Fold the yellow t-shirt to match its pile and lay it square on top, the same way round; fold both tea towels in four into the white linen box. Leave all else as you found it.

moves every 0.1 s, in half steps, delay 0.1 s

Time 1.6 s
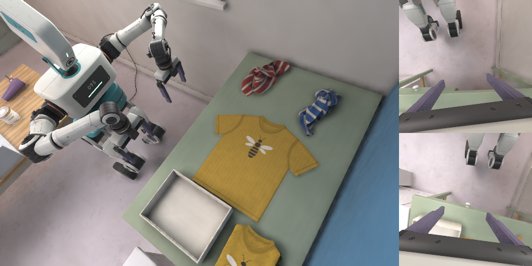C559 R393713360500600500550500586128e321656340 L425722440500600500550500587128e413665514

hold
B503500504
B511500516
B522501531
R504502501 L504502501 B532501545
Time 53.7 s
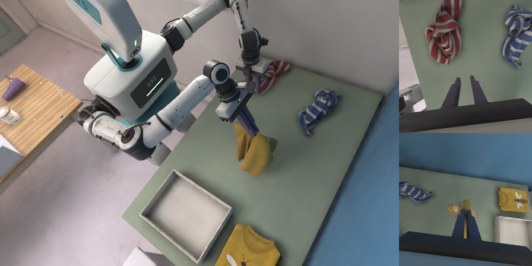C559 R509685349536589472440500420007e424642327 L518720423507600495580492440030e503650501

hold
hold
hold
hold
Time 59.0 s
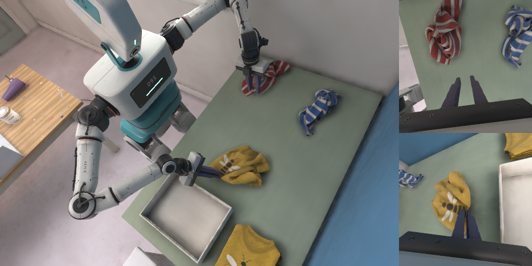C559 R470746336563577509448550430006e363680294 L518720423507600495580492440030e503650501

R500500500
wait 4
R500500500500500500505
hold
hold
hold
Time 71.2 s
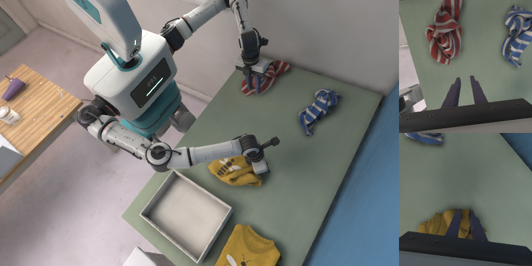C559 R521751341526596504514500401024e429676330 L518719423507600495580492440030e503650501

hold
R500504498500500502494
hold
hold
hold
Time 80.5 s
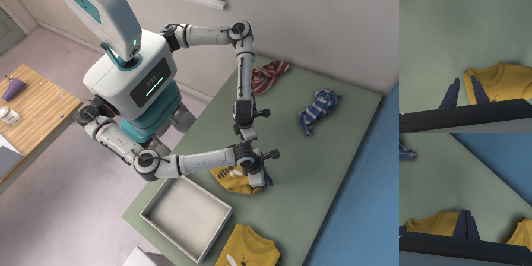C559 R520737320533594493496494400003e423668320 L502745368499600501532501405036e507658440

L499546496e498520492
L500530500
hold
hold
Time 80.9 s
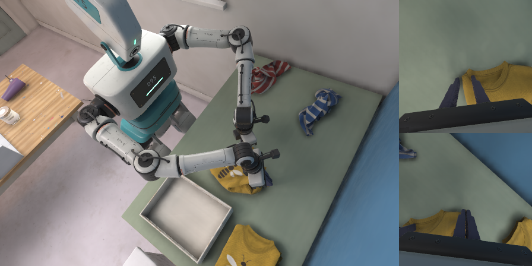C559 R520737321533594493496494400003e423668320 L502751368500600500532500405035e507660439

hold
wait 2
L500504500500500500495
hold
hold
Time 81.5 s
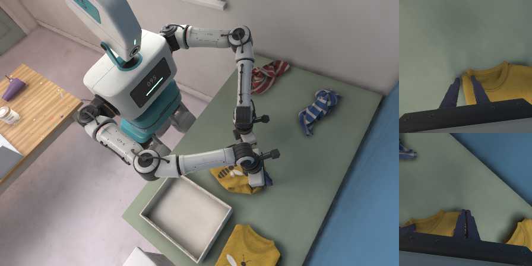C559 R520737320533594493496494400003e423668320 L502751368500600499532500405035e507660439

hold
hold
hold
L499504502502500500494
hold
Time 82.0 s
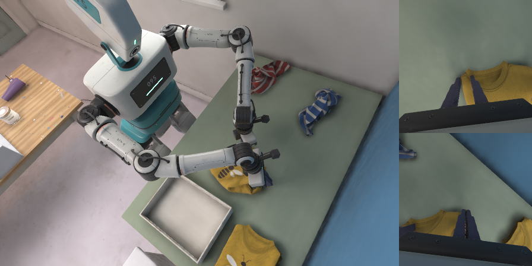C559 R520737320533594493496494400003e423668320 L502751368500600499532499405025e507660439

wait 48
L499504504502500501493
hold
hold
L499504502502500500504
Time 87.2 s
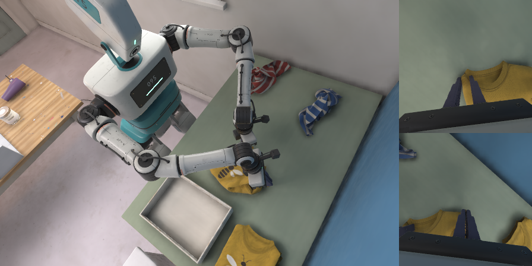C559 R520737320533594493496494400003e423668320 L502751368500600499532500405025e507660439

hold
hold
L499504504502500501493
hold
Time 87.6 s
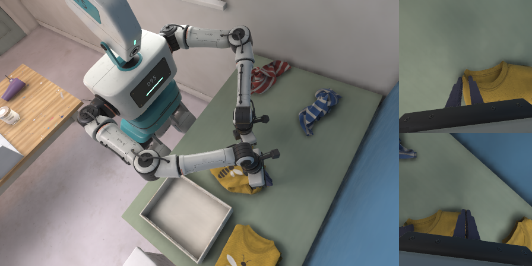C559 R520737320533594493496494400003e423668320 L502751368500600500532500405019e507660439

hold
hold
L500504502500500500496
hold
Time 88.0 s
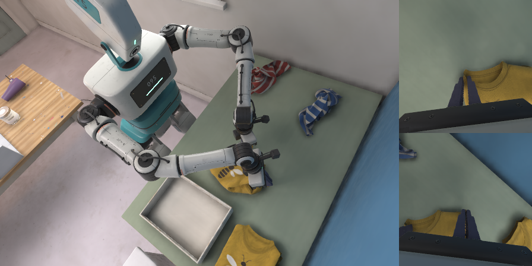C559 R520737320533594493496494400003e423668320 L502751368500600499532500405006e507660439

hold
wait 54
R502496500 L499500502
R502484500e500480500 L499488502e500484498
R500466500e500464498 L500470502e500468500
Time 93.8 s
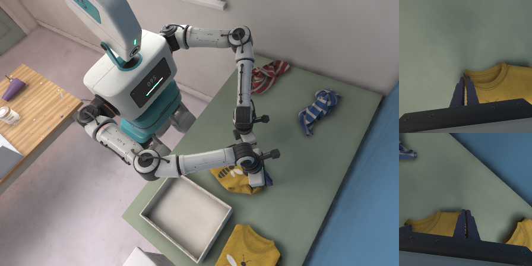C559 R521735320533594493496494400003e423667320 L502750368500600500532500405006e507659439

R498454500e500460498 L500456502e500460500
R500464500e500466498 L500462502e501466498
R501466498e500464500 L500464500e501466498
R500462500e500460500 L500462500e500462498
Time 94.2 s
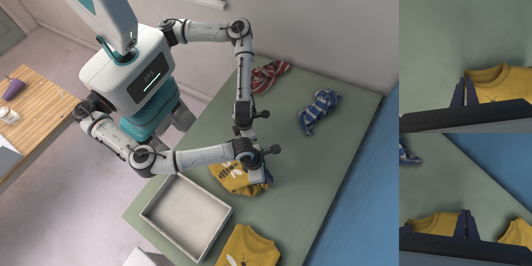C559 R521726320533594493496494400003e423658320 L502741368500600500532500405006e507651439

R500464500e498464500 L500464500e500464500
R500470500e500466500 L498468500e501466498
R500480500e500472500 L500480500e500472498
hold
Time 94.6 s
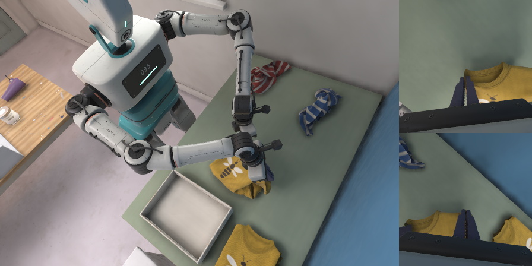C559 R520719321533594493496494400003e423650320 L502734368500600500532500405006e507643439

hold
hold
hold
L500498502
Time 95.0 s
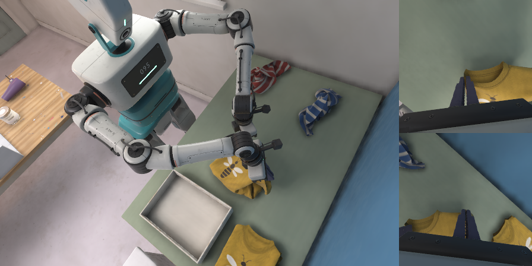C559 R520720321533594493496494400003e423650320 L502734368500600500532500405006e507643439

hold
hold
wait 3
R496492499500502500500 L498484500500502500500
R487480499502504500500 L495466503498504500500
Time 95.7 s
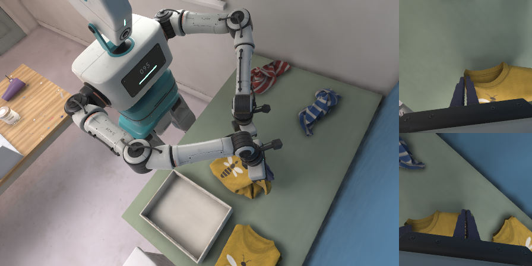C559 R520719321533594493496494400003e423650320 L502734368500600500532500405006e507642440

R479468499504504499500 L491446506496506499500
R476462502506506499500 L489432507496508499500
R472460503506506499500 L487426507496508499500
R470458503506506501500 L487428507496508499500e502460524
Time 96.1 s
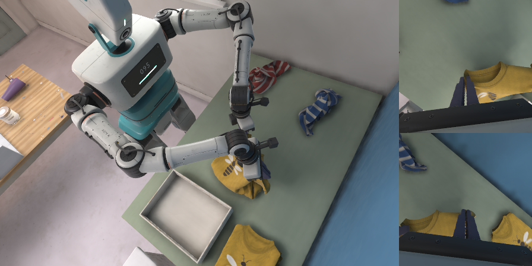C559 R516712321534594495492497400003e417646314 L500721369501600496527496404006e508636445

R470456505506506501500 L486430510496508499495e500458525
R469458508506506501500 L486430510496508501500e500466525
R467458508506506501500 L484432512496508501500e498468525
R467456508506506501500 L484434512496508499500
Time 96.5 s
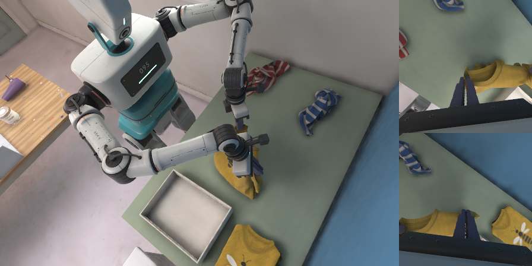C559 R509703322534594497488502401003e411641309 L497705371501600492521492403004e508627451

R465454510504506499500 L482436512494508499500
R464454511504504499500 L482436512494508499500
R464454513504504501500 L482438512496508499500
R462454513506504501500 L481438515496508499500e493470522
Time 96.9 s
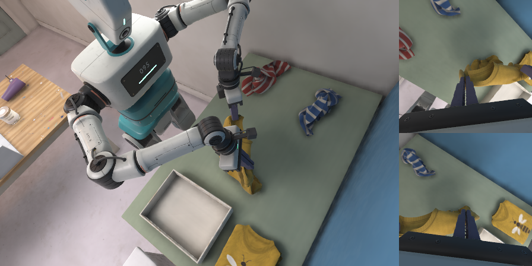C559 R501692324535594499484505401003e404636305 L493691374501599488515488402004e507622456

R462452513 L479438515496508499500e492470525
R458452514504502501500 L478440518495508497500e491474523
R459450516504504501500 L478440518496510499500e493478522
R457450519504504501500 L478440518496510499500e493478522
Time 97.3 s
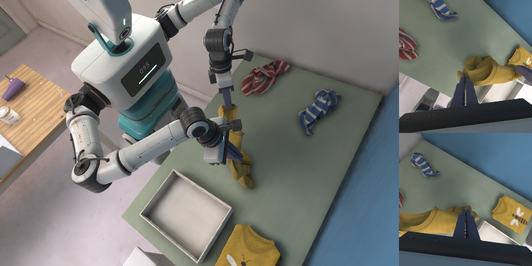C559 R492682327536593501482508402003e397632302 L488677378502599484509483402004e505615462

R455450519504502501500 L474442519494508499500e491478523
R455450519504502501500 L472442519494508499500
R454450521506504501500 L472442521496508499500
R454448521506504501500 L472444521495508497500
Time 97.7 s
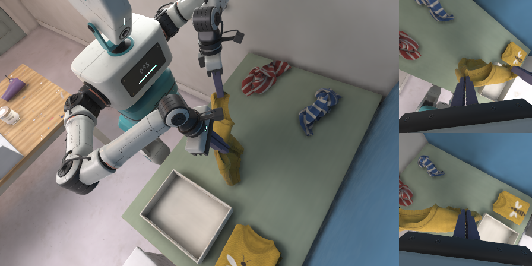C559 R482670331536593503480511403003e390627300 L482664382502598479502479402004e503611467

R452446522504504501500 L472446521495508497500
R448446525504502501500 L470446522496510499500e487478522
R449446527504502501500 L469448524496510499500
R447446527504504501500 L467448524494508499500
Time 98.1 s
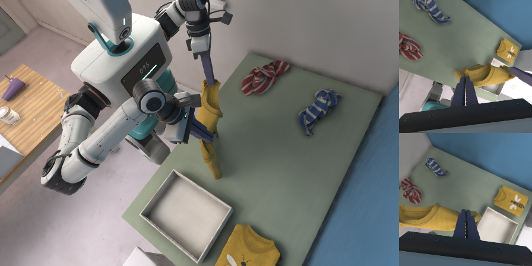C559 R471658337536593506477515404003e384622299 L476652387502597475495475403004e501606471

R447444527504504501500 L467448524494508499500
R447446527504502501500 L467452524496508499500
R456456523504502501500 L472462521498506499500
R469468518 L481474515498504499500
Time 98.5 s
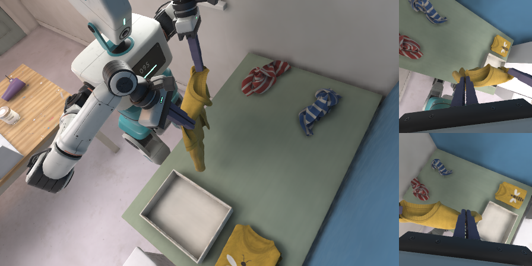C559 R459646342537593507475518405003e379618300 L468641392502596471490471405004e498603475

R485484508 L491486506
R497496503 L499496502500502500500
hold
hold
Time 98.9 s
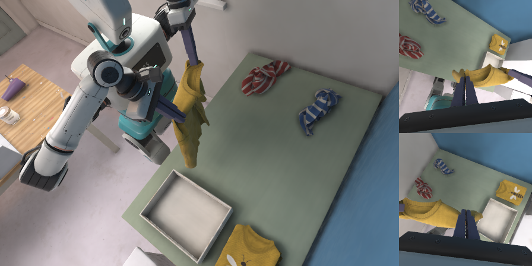C559 R456643344536593508475518405003e378617300 L467638394502595470488470405004e498602475

hold
hold
hold
hold
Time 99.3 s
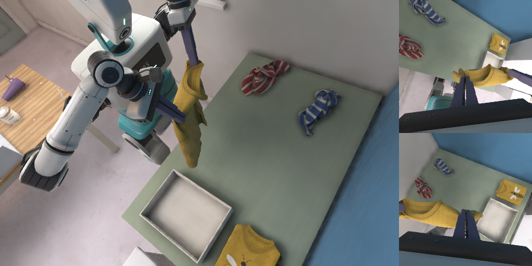C559 R456643344536593508475518405003e378617300 L467638394502595470488470405004e498602475

hold
hold
hold
hold
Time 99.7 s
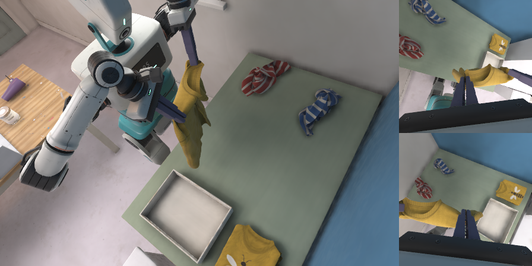C559 R456643344536593508475518405003e378617300 L467638394502595470488470405004e498602475

hold
hold
hold
hold
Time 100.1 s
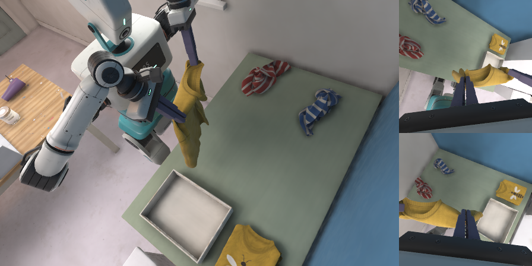C559 R456643344536593508475518405003e378617300 L467638394502595470488470405004e498602475

hold
hold
hold
hold
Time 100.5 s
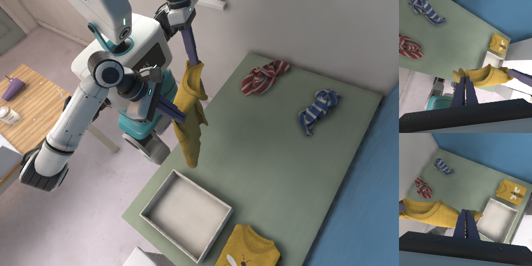C559 R456643344536593508475518405003e378617300 L467638394502595470488470405004e498602475

hold
hold
hold
hold
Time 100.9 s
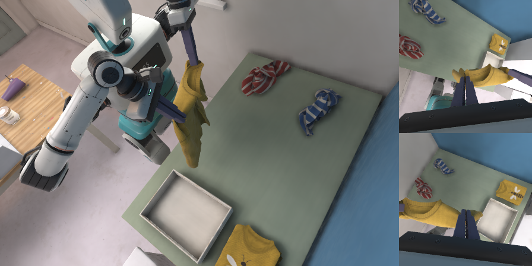C559 R456643344536593508475518405003e378617300 L467638394502595470488470405004e498602475

hold
hold
hold
hold
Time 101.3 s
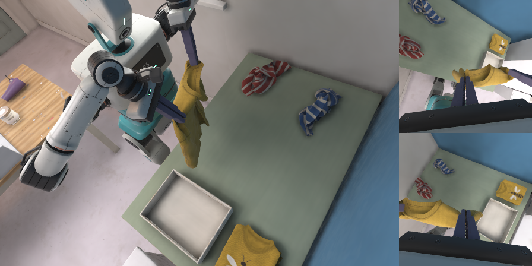C559 R456643344536593508475518405003e378617300 L467638394502595470488470405004e498602475

hold
hold
hold
hold
hold
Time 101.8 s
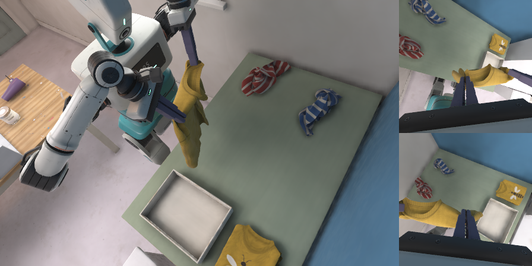C559 R456643344536593508475518405003e378617300 L467638394502595470488470405004e498602475

hold
hold
hold
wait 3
R476500510502502500500 L485502508500502500500e496494509
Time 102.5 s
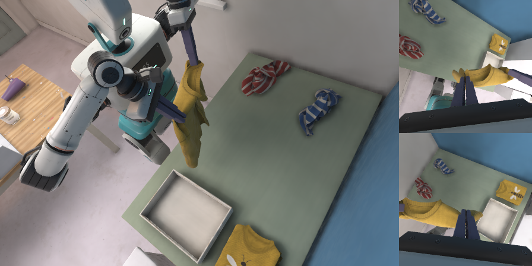C559 R456643344536593508475518405003e378617300 L467638394502595470488470405004e498602475

R449502520504502501500 L471504515500504500500
R430506527507502502500 L464508521500508500500
R429514530509502504500 L464514521500510500500
R448520523509502504500 L477520514500510500500
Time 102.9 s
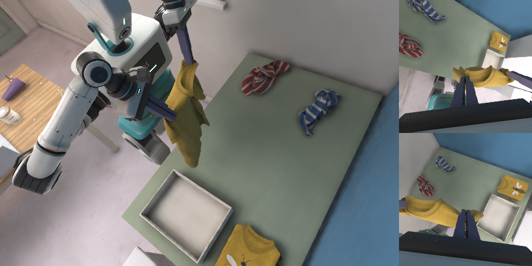C559 R445644349536593511473521406003e369619298 L460640397501595470484470406004e497602477

R472524513 L491526506500508500500
R504532499 L514534497504506499500
R532542488 L536542489507504494500e510514491
R552548483498502499500 L551548481509502494500e510514491
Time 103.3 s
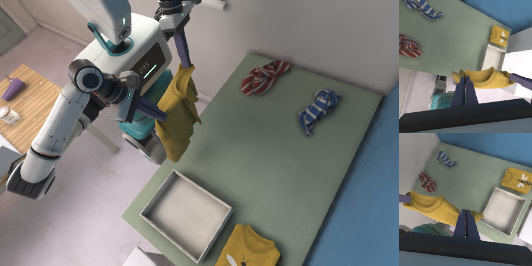C559 R441651350535593513472524407003e368622297 L460646398501596471479472406004e499605477

R557550480495502497500 L557550480507500494500
R555550481495502495500e522512499 L555548482504500493500
R552550483495502495500 L550548484504502493500
R548548484493502496500 L548550484504502493500
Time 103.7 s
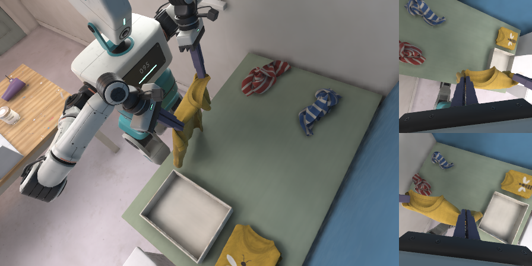C559 R453662347536593510472522407003e374625296 L473657394505597476477478405004e503610475

R547548482493502496500 L547552482503502495500
R547548482495502495500 L545550483503502495500
R547548482495502495500 L546550485505502495500
R545550483495500495500 L546550485505502495500
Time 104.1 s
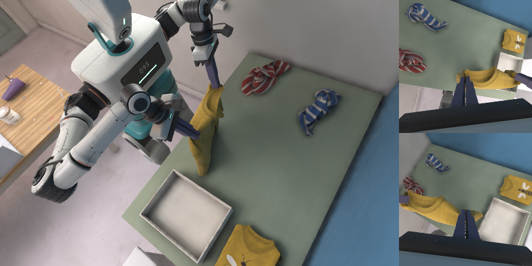C559 R464673343539592506471518406003e380630296 L483669390508598480475482405004e506616472

R545550483494500493500 L546552485503502495500e506516492
R546550485494502493500 L546552485502502493500e506516490
R544550485493502496500 L546550485504502493500
R546550485493502496500 L546552485505502495500
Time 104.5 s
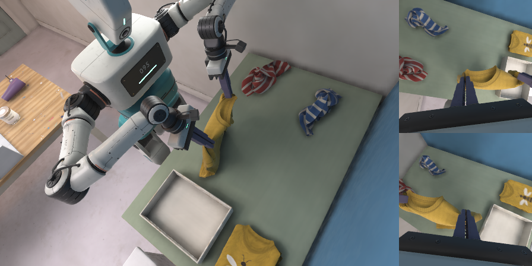C559 R474684339542591502471515405003e385635297 L493681387511598483473486405004e508620469

R545550483495502495500 L546552485503502495500
R545548483495502495500 L546550485503502495500
R546548485495502495500e527514508 L546550485505502495500
R546550485495502495500 L545552483505502495500
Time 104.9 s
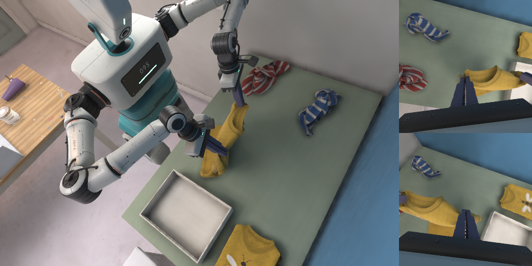C559 R485696336545589497471512405003e392639298 L504692383514598486471491405004e509626465

R545548483495502495500 L546552485503500495500e504518481
R543548483493502496500 L546550485502500493500e504518481
R544548485492502494500 L546550485e504522483
R546548485494502493500 L546552485501502496500e504526483
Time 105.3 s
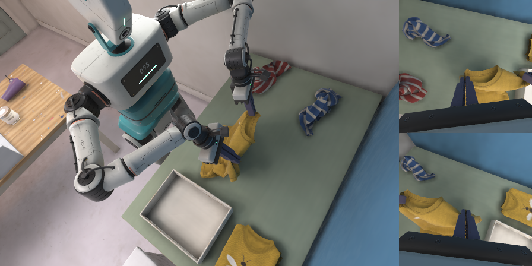C559 R495707333548588493470508405003e398644301 L514704380518598489470495405004e510631461

R547548482494502493500 L545550483501502496500e503526479
R545548483492502494500 L545550483501502496500e502524481
R545548483492502494500 L546550485501502496500
R546548485492502494500 L548550484501502496500
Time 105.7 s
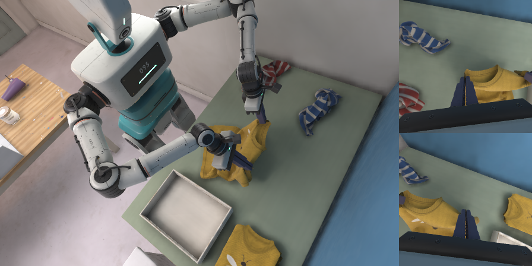C559 R505718329551585488469505405003e405651304 L524715376520597490469496405004e511637456

R546548485494502493500 L548550484503502495500
R545546483494502493500 L546552485502500493500
R547546482492502494500 L545550483501500494500
R547544482492502494500 L548548484501502496500
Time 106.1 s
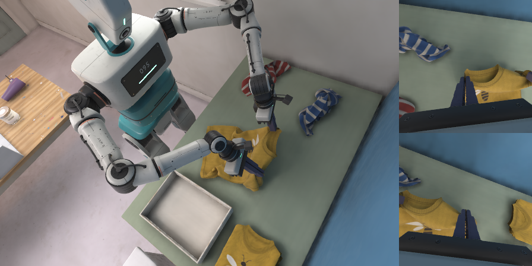C559 R515728325555582483468502405003e412658310 L534727373523597492469500405004e510644450

R547544482494500493500 L548548484
R547544482497500495500 L549548482
R547542482 L549546482
R549540482499502496500 L549546482
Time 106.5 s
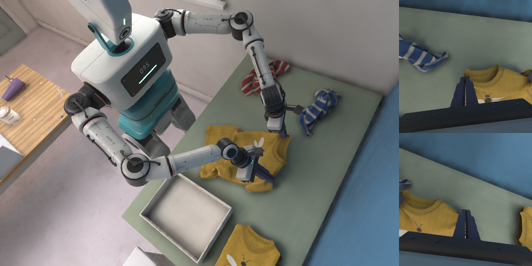C559 R526739322557580481468500405003e419665318 L545738369524597492468500405004e508652442

R549538482499502494500 L549544482
R540532486 L540534486
R528522489498500499500 L529524491
R515508494498500499500 L515512494
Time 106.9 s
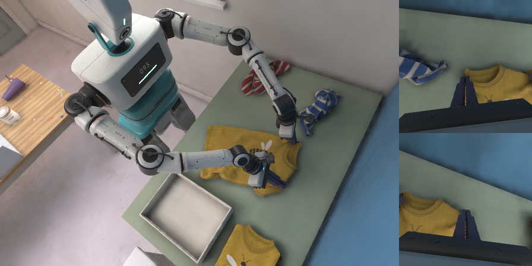C559 R536746319559578480468501405003e425670329 L555747366524597492468500405004e504660434

hold
R500500498
hold
hold
